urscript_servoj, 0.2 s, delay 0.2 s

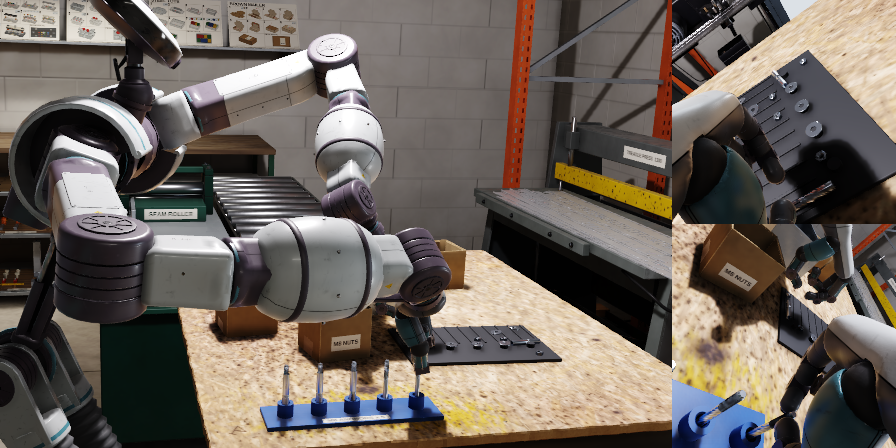R joints 90 74 -74 103 119 -57 -74, 647 -349 77, 22 8 -97, 5 99 10, 0, tips 24 44 133, 27 71 135, 9 55 78. L joints 134 18 -127 118 59 -68 121, 641 -29 57, 0 -1 -100, -98 -19 0, 7, tips 24 -39 133, 26 -78 135, 9 -55 93. Torso joints 498. Base. Camera 481 -1726 615, 1 98 -21, 100 0 4
servoj([1.5627, 1.2938, -1.3002, 1.8005, 2.0717, -1.0007, -1.2874]) # right
rq_move(255) # right
set_thumb([0.024, 0.044, 0.133]) # right
set_index([0.027, 0.071, 0.135]) # right
set_middle([0.009, 0.055, 0.078]) # right
servoj([2.3368, 0.3202, -2.2171, 2.0607, 1.0275, -1.1844, 2.1032]) # left
rq_move(239) # left
set_thumb([0.024, -0.039, 0.133]) # left
set_index([0.026, -0.078, 0.135]) # left
set_middle([0.009, -0.055, 0.093]) # left
set_torso([0.498])
set_base([0.000, 0.000, 0.0000])

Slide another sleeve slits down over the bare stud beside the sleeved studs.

rq_move(240) # right
set_thumb([0.024, 0.039, 0.133]) # right
set_index([0.026, 0.077, 0.135]) # right
set_middle([0.009, 0.055, 0.088]) # right
rq_move(238) # left
set_middle([0.009, -0.055, 0.092]) # left
set_base([0.000, 0.000, 0.0002])
